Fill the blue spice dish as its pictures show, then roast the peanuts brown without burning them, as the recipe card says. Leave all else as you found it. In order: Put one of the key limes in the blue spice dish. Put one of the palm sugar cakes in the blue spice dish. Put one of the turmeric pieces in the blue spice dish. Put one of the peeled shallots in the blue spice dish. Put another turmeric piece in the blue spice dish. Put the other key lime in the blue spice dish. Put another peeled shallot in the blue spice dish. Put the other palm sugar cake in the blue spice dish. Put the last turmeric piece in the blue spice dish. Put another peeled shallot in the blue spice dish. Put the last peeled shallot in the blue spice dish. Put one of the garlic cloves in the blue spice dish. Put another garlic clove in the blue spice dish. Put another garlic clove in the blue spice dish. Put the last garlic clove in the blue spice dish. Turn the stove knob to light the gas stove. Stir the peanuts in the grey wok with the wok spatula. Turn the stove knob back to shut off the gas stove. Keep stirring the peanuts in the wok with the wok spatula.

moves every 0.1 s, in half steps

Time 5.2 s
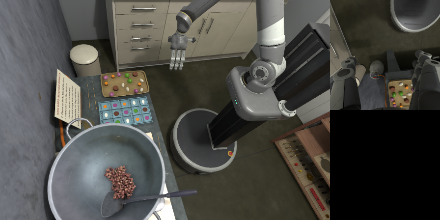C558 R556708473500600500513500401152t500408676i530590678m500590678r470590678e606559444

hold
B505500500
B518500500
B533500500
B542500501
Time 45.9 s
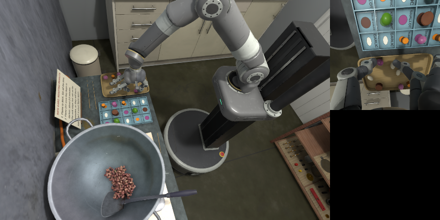C558 R499722412499600499402499481042t500466676i530624657m500532678r470625657e554572397

R519502547500480500500
R510500531502492500500
R505500514
hold
R500500500
hold
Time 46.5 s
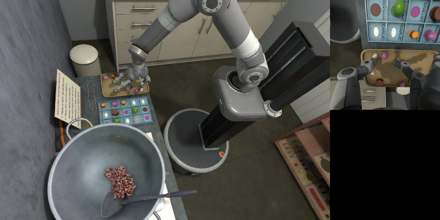C558 R501722417499600500403499475042t500466676i530624657m500532678r470625657e555571403

R500508500t500505500m500495500
R500534498
R500552498t500505500m500495500
R500542498t500505500m500495500
R500524500t500505500m500495500
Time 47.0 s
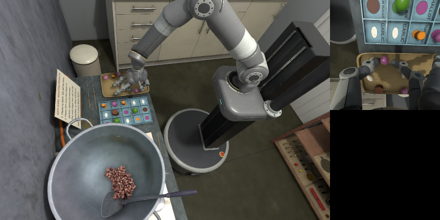C558 R501730417499600500403499475031t500471676i530624657m500526678r470625657e551576403

R500510500t500505500m500495500
R500504500t500505500m500495500
Rt500505500m500495500
R502500500t500505500m500495500
Rt500501500m500497499r500499500
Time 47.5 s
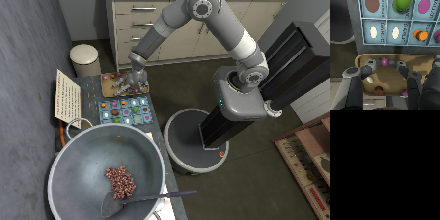C558 R501732417499600500403499475020t500477676i530624657m500521679r470625657e550577404

Rt500503499i500494505m500492497r500496504
Rt500503498i500493506r500493506
Rt500506498i500492506m500491497r500492506
Ri500492506r500492506
R500496500i500492506r500492506
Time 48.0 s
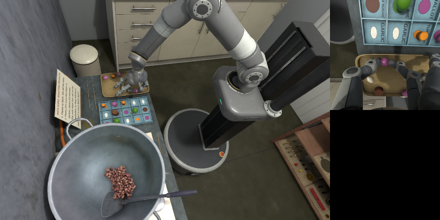C558 R501732417499600500403499475018t500477676i530616664m500519678r470615664e550577404

R498484498500498500500i500492505r500492505
R498460494500492500500i500492505r500492505
R494444478500482500500i500492505r500492505e527464482
R484450445500466500500i500492504r500492504e520474468
R474470418500454498500
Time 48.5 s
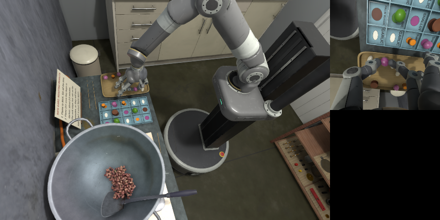C558 R499722411499600500408499461018t500478676i530603672m500519678r470604672e555571400

R469488406500450498500
R469498406500450500500
R471504406500450500500
R473512408500452500500
R477530429500458500500
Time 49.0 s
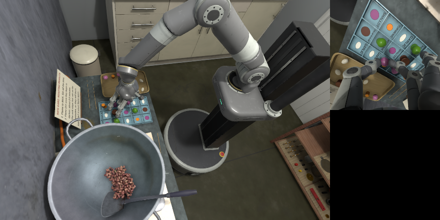C558 R491721385500600500437500422018t500478676i530600673m500519678r470600673e552574390

R485544453498468500500
R492546476498484502500
R498534496
R500516500
R500504502
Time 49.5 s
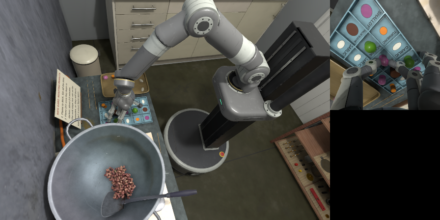C558 R489731378499600499450499414018t500478676i530600673m500519678r470600673e547582388

R502500502500500500500
hold
Rt500504499m500495499
R498498500t500501500m500499500
Rt500499500m500501500
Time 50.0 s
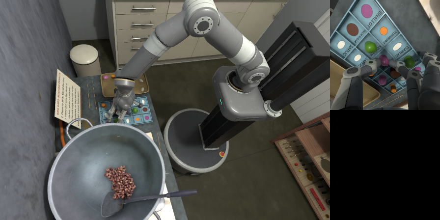C558 R489731379499600499450499414019t500477676i530600673m500520679r470600673e547582388

R500498500t500497500m500502500
Rt500496500m500503500
Ri500509495m500504500r500509495
Ri500514492r500514492
Ri500515491r500515491
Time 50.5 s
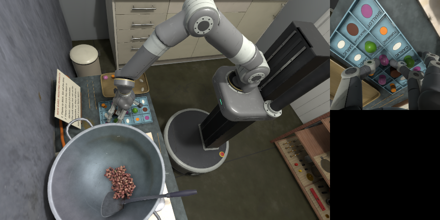C558 R489731379499600499450499414027t500474676i530607669m500524678r470607669e547582388

R500496500t500493500i500513491m500507500r500513491
R500488500t500489500i500511492m500511500r500511492
R500472506500502500500i500508493r500508493
R503450518498506500500i500505496r500505496
R505450544496514498500
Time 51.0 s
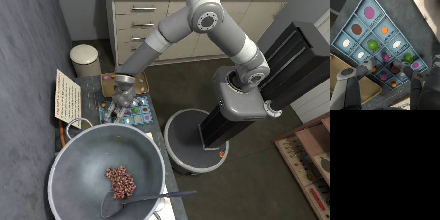C558 R489724380499600499448499415047t500464676i530623658m500534679r470622659e550577390

R507470576494528498500r500504496
R509490596494538496500r500502498
R511500603494538496500
R510502604492538497500r500503497
R510502604492540497500r500503497
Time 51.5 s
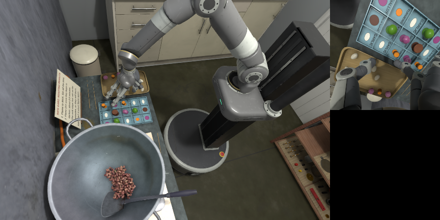C558 R491720405500600493423495436049t500463676i530625657m500535679r470623659e553574406

R509504604494540494500
R511504601494538494500e502512550
R511504601494538494500
R509502602494538494500
R511502597494536494500
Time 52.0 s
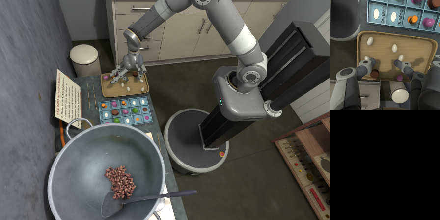C558 R494721434501599486405497470049t500462676i530625657m500535679r470622659e554577421

R510502585494532494500
R507502568498522496500
R504502550500512498500
R502502530
hold
